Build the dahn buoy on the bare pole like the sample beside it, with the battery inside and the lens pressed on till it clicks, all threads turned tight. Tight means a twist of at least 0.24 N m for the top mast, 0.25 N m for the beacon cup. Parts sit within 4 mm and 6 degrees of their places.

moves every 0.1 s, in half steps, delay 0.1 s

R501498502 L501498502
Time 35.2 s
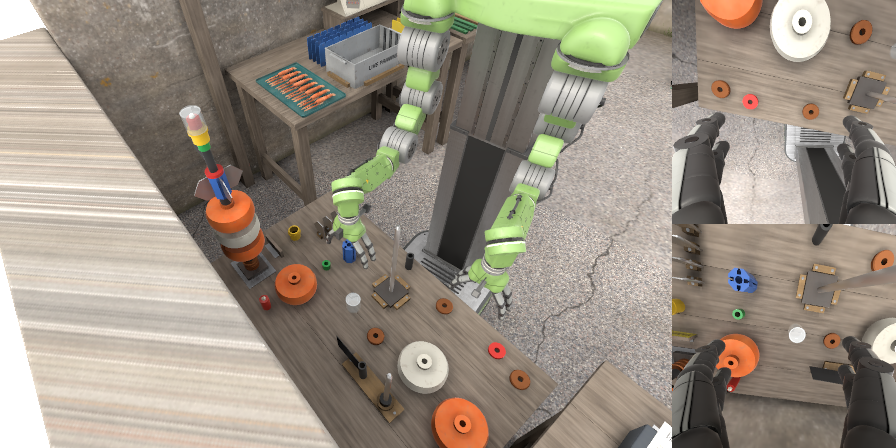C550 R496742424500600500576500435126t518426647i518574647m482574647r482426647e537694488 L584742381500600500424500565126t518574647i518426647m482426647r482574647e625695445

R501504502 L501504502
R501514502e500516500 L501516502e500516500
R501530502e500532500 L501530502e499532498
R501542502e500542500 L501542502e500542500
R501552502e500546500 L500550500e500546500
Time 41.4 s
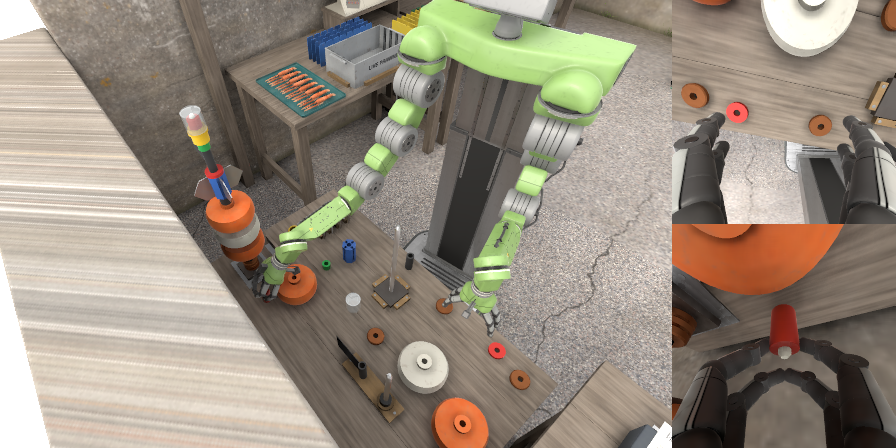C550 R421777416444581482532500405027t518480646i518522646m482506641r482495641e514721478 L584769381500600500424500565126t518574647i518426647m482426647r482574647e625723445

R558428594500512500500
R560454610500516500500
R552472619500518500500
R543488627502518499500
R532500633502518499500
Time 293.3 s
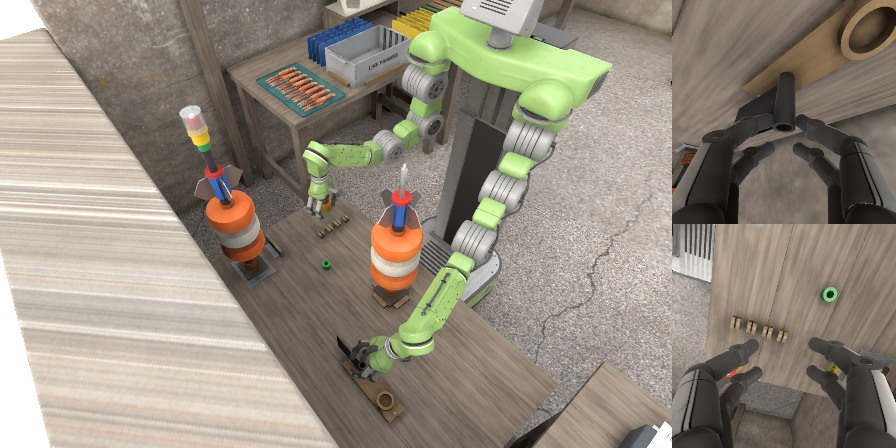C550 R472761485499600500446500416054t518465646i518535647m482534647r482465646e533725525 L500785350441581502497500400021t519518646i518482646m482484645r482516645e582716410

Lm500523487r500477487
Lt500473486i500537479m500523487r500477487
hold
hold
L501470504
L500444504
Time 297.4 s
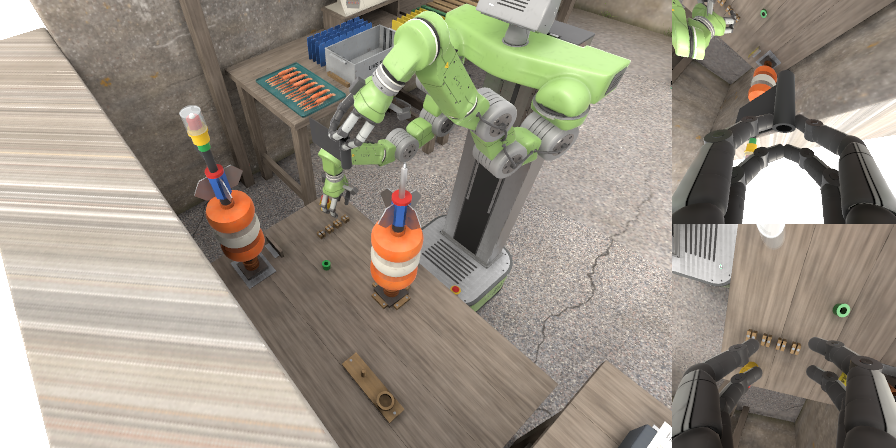C550 R492761488500600500445500416054t518465646i518535647m482534647r482465646e553725528 L501629420439579502500503400017t519517645i518483645m482495641r482505641e588636443

B449531499
B454528499
B460524499
B470518499
B482511500
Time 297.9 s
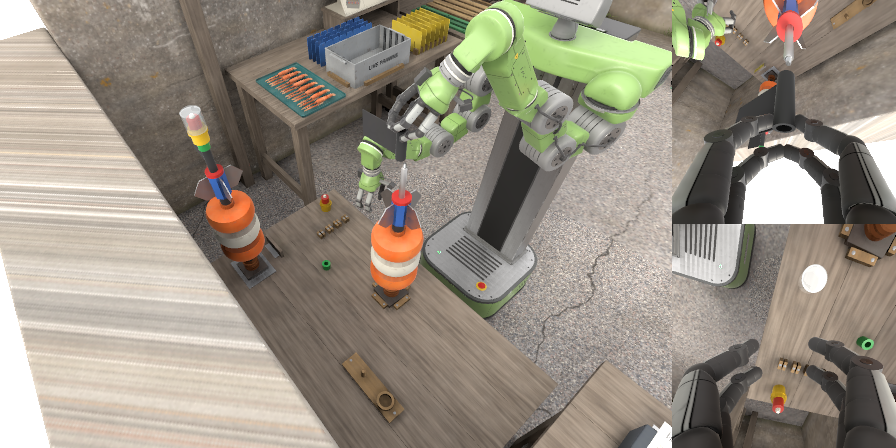C550 R519761492499600500445500416054t518465646i518535647m482534647r482465646e579725531 L528630424439579503499503400017t519517645i518483645m482495641r482505641e614636446

hold
hold
hold
hold
hold
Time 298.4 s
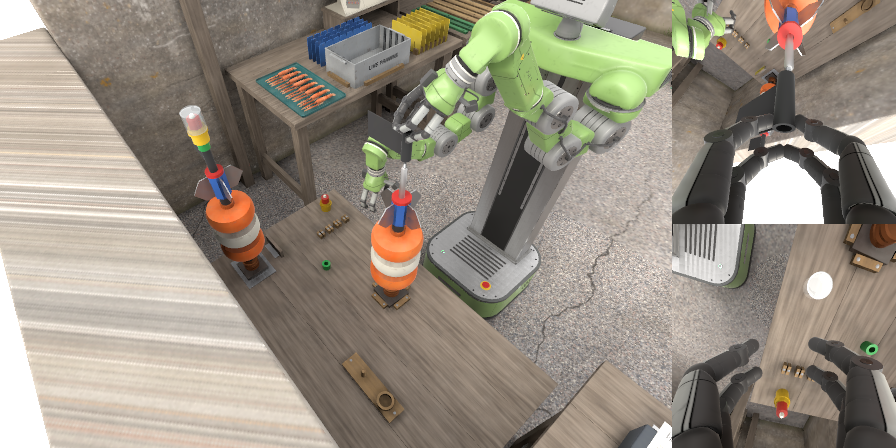C550 R519762492500600500445500416054t518465646i518535647m482534647r482465646e581725531 L527631424439579503499503400017t519517645i518483645m482495641r482505641e615636446

hold
hold
hold
hold
hold
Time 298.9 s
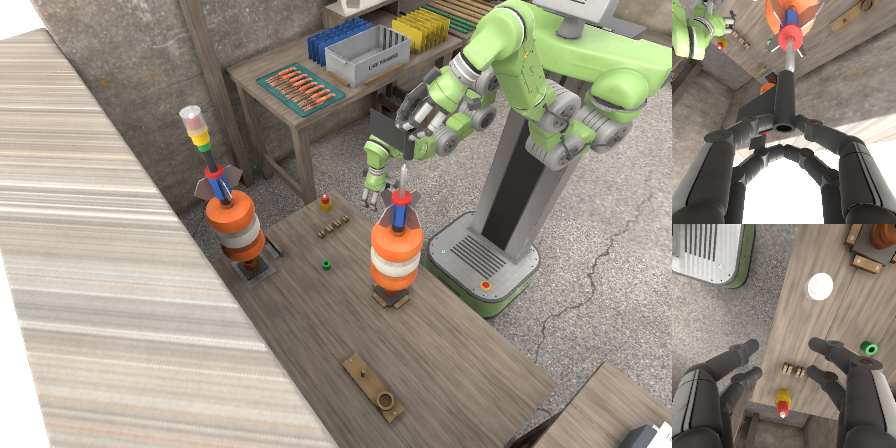C550 R521761492500600500445500416054t518465646i518535647m482534647r482465646e581725531 L529630424439579502499503400017t519517645i518483645m482495641r482505641e616636446

L499502496499504503500
L495506493498508505500
L497506492
Le491508493
hold
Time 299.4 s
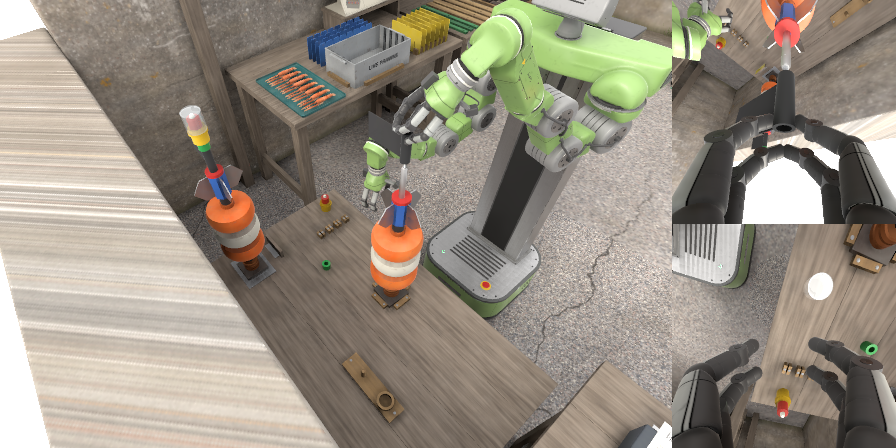C550 R520761492500600500445500416054t518465646i518535647m482534647r482465646e581725531 L527631423437578504496502400017t519517645i518483645m482495641r482505641e614638445

hold
L506504504
L508510504501500502500e496524495
L507516502e491532493
L504522500
